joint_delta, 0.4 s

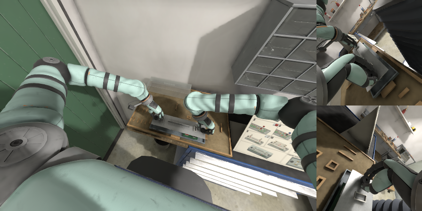R joints 80 30 -93 98 137 -133 -120, 364 -126 1047, 0 0 -100, -28 -96 0, 17, tips 12 23 104, 20 53 105, 5 53 104. L joints 69 64 -91 112 117 -41 -36, 359 134 1048, 0 0 -100, 6 100 0, 16, tips 13 -24 104, 20 -52 105, 6 -54 105. Torso joints 435. Base. Head 18 52. Camera 65 24 1561, 58 19 -79, 31 -95 0

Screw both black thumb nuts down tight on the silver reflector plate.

R504533496387634660682484t502515496i499492497m499494498 L507376555333769104152485t501485496i498509497m499509497 B500500500 E500500
